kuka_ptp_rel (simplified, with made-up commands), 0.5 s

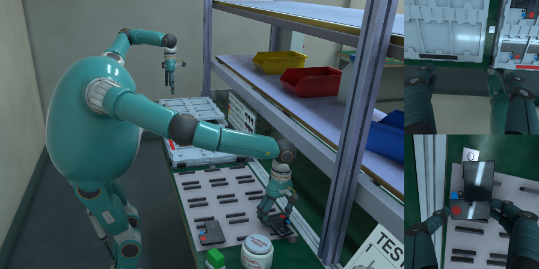R joints 70 69 -68 44 95 -78 156, 523 -572 21, -1 -2 -100, -97 -24 2, 71, tips 0 -46 146, 12 42 146, -12 41 146. L joints 80 99 -54 131 -71 91 -36, 323 318 211, 0 1 -100, 0 -100 -1, 126, tips 0 76 146, 12 -74 147, -12 -74 147. Torso joints 474. Base. Camera 75 -1392 709, 22 89 -40, 97 -23 1

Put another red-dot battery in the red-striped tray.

R: PTP_REL {A1 2.42, A2 3.49, A3 1.04, A4 5.14, A5 -0.62, A6 -3.75, A7 1.32}
R: GRIP(56.1)
